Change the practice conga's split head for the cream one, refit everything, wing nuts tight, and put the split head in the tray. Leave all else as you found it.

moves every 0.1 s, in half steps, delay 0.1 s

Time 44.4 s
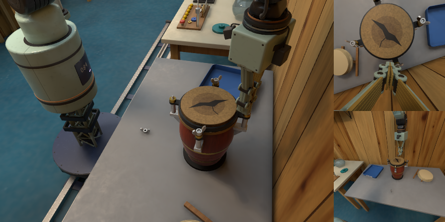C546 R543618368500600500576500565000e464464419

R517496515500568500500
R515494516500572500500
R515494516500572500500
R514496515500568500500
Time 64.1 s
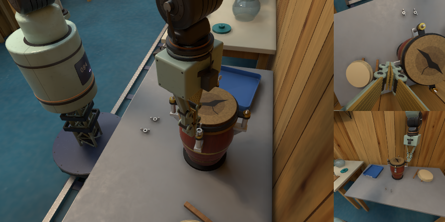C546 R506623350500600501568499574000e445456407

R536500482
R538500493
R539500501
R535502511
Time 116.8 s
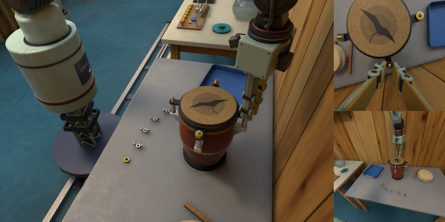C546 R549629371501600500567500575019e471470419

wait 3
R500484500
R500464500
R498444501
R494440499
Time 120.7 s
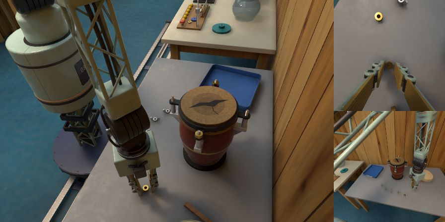C546 R467691345500600500597500525033e447493371

hold
R500466500
R500428500500502500500
R506390501500504500500
R512380500500506500500
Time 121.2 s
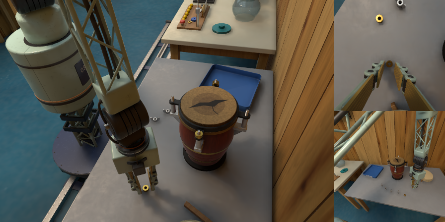C546 R467681345501600500597499524033e444482376

R517372501501508502500
R518368503501508502500
R521368503503508501500
R522368505503508501500
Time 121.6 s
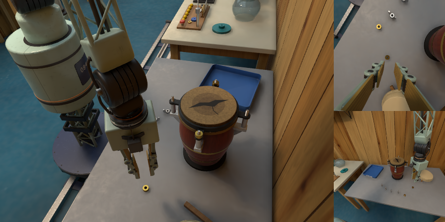C546 R470655345501600499598500519033e436463390

R527370505503508501500
R536376505503506501500
R558386509503506501500
R582402514501508502500
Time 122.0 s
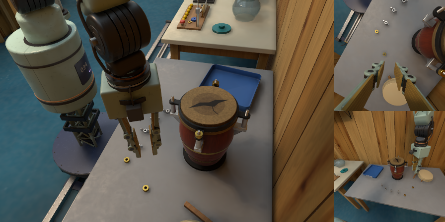C546 R476629347501600499599499514033e430449404

R604438519501508502500
R615470522503508501500
R612494519502506499500
R599502518502504499500
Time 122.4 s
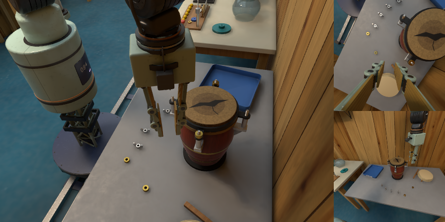C546 R497617351500600500600500508033e439450411

R572508513501504497500
R552516507
R525514503
hold
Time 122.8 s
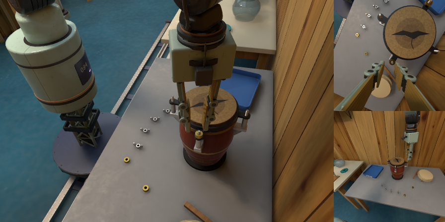C546 R511619353499600500600501506033e447455411

hold
hold
R503526501
R503550501
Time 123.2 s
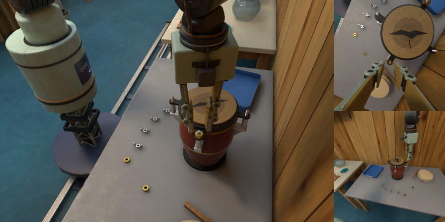C546 R511619353500600500600500506033e447455410

R503556501
R502536499
R500516500
hold
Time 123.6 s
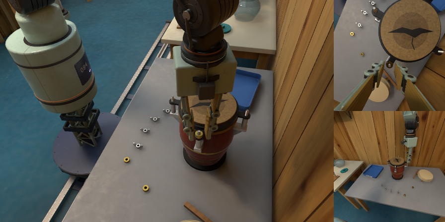C546 R511629353500600500600500506033e450459407

hold
R500498500499500498479
hold
hold
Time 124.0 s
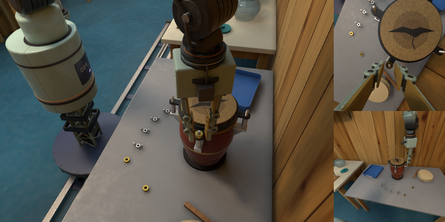C546 R511629353501600500600499506032e450459408

hold
hold
hold
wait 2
R500484500
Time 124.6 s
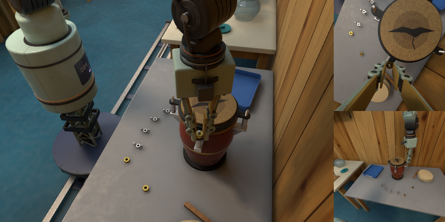C546 R511629353501600500600499506019e450459408

R500464500
R500444500
R496440500501498502500
R465450505501488502500
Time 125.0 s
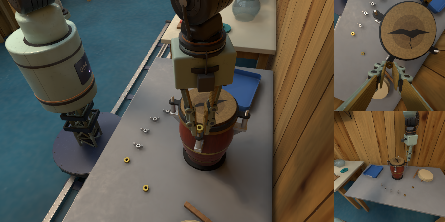C546 R510618353501600500600499507019e446454411

R429466512501476502500
R395486517500464500500
R378500520501456502500
R372518522502452503500
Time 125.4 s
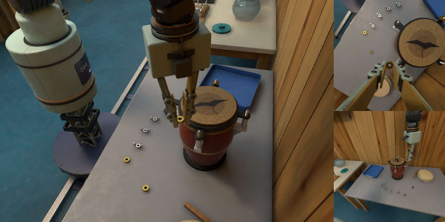C546 R492615356502600499596498530019e434445414

R376536522502450503500
R393564518500450504500
R413590515500450504500
R440612510500450504500
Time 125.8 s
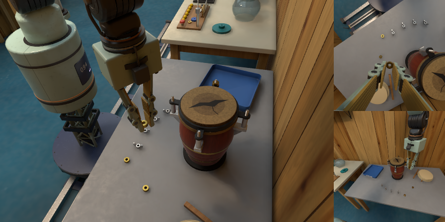C546 R470627360502600500579498562019e426444409

R459624507500450504500
R474630504499452503500
R481632503498452501500
R481628503497452499500
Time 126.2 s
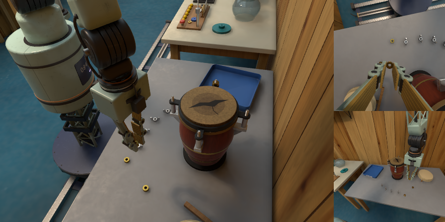C546 R463654361500600501552499585019e436460394

R482626505497452499500
R483618503497456499500
R489606502497460499500
R496586500499472498500
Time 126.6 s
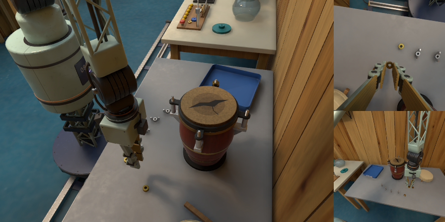C546 R460679361500600501522499598019e445479380

R498568501499482498500
R498550501
R500534500
R500516500
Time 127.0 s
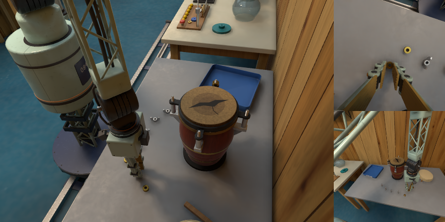C546 R459690362500600501514499599019e449489374

hold
hold
R500502500500500500513
hold
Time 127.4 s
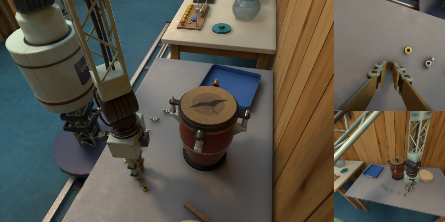C546 R459691362501600500514499599021e449489374

hold
hold
hold
hold
R500466500500496500500
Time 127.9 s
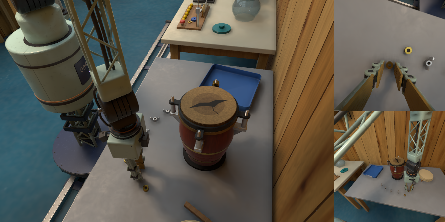C546 R459691362501600500514499599033e449490374

R501428502500492500500
R505390504500486500500
R510378505501478502500
R511370507501474502500
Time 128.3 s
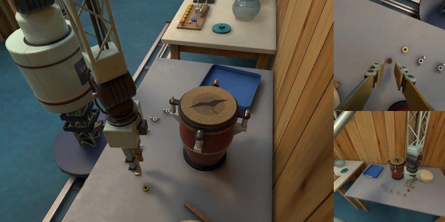C546 R461668362501600500502500600033e442472384

R513368509501474502500
R515368509501474502500
R516368511501472502500
R521370515503472501500
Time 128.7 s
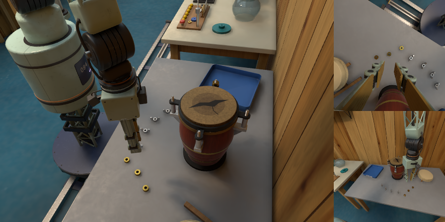C546 R463645364501600499485501599033e432452402

R532374520503474501500
R552390533504474502500
R573410548502474503500
R593442562503474501500
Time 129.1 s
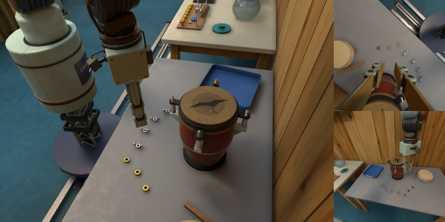C546 R473621371500600500467500594033e427439419

R605468568503474501500
R610488572503472501500
R615498576502472499500
R613500578502474496500
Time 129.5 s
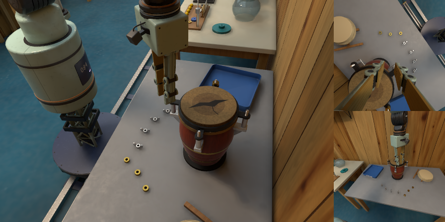C546 R495617386498600499449500586033e437440430

R614502575502474496500
R613502573503474498500
R607502572503474498500
R596502565504478495500
